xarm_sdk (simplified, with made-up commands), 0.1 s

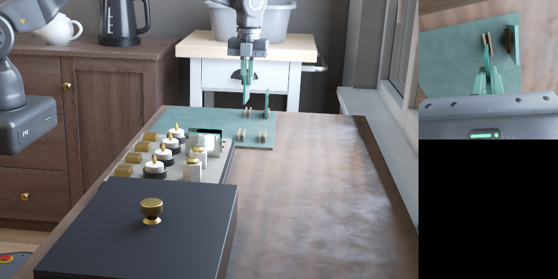R 678 294 119, 0 0 -100, 100 -8 0, 7. Base. Camera 800 -1253 464, -14 94 -32, 99 15 1
arm.set_servo_cartesian([678.2, 294.0, 119.3, -179.9, 0.1, 85.2])
arm.set_gripper_position(52)
base.move(0.0, 0.0, 0.0)

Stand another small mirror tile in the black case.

arm.set_servo_cartesian([672.1, 258.2, 131.3, -179.9, 0.2, 76.2])
arm.set_gripper_position(50)
